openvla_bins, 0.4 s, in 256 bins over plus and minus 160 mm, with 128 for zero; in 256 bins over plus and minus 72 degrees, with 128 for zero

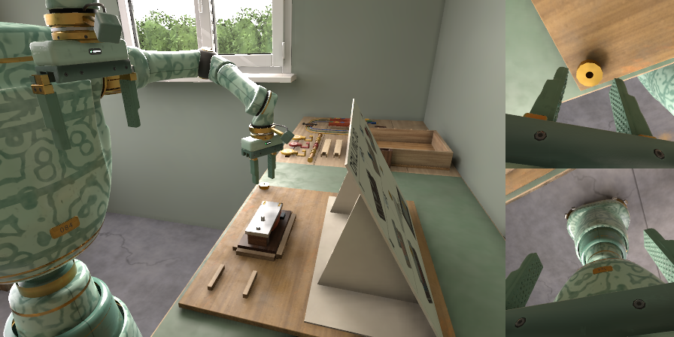R -223 -58 461, 4 92 39, -47 35 -81, 110. L 31 23 894, 4 92 39, -81 26 -53, 46. Base. Camera 417, -3 -92 -39

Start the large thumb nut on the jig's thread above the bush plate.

128 128 128 128 128 128 255 130 140 132 128 127 128 107 128 128 128
